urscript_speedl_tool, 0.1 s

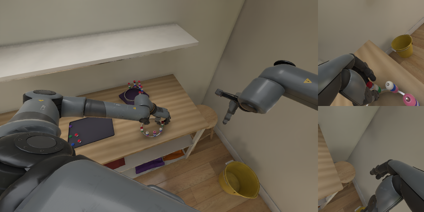R 305 427 309, 0 100 0, 61 0 79, 96, tips 17 -13 122, 29 106 123, 6 107 125, -18 107 121. L 21 655 393, -1 100 0, -97 -1 -23, 20, tips 16 -29 123, 25 -66 125, 6 -65 125, -13 -40 66. Camera 1500, 0 78 62, 100 0 0

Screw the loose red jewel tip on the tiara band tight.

speedl(in_tool([0.001, 0.000, 0.000, 0.00, 0.00, 0.00]), a=5) # right
rq_move(0) # right
set_thumb([0.000, 0.000, 0.000]) # right
set_index([0.000, 0.000, 0.000]) # right
set_middle([0.000, 0.000, 0.000]) # right
set_ring([0.000, 0.000, 0.000]) # right
speedl(in_tool([0.007, 0.000, -0.003, 0.00, 0.01, -1.67]), a=5) # left
rq_move(202) # left
set_thumb([0.000, 0.000, 0.000]) # left
set_index([0.000, 0.000, 0.000]) # left
set_middle([0.000, 0.000, 0.000]) # left
set_ring([0.000, 0.000, 0.000]) # left
